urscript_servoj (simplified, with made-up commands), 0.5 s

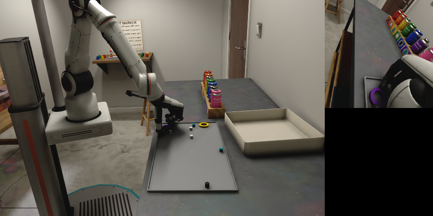R joints 50 16 127 37 60 -146, 423 -211 2, 3 2 -100, 77 64 4, 20, tips 24 37 154, 24 95 156, 9 62 98, -14 57 88, -30 57 79. Torso joints 480. Base. Camera 142 -1244 517, 23 90 -36, 96 -27 -6
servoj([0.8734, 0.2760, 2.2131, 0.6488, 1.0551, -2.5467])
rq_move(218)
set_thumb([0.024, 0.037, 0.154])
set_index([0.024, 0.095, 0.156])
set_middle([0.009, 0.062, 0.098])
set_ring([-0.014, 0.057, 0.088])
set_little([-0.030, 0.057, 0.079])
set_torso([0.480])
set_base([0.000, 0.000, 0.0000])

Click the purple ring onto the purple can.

servoj([0.7922, 0.1684, 2.1819, 0.6326, 1.0581, -2.3263])
rq_move(247)
set_thumb([0.025, 0.042, 0.153])
set_index([0.025, 0.091, 0.155])
set_middle([0.009, 0.062, 0.092])
set_ring([-0.014, 0.058, 0.081])
set_little([-0.030, 0.059, 0.073])
set_base([0.000, 0.000, -0.0001])
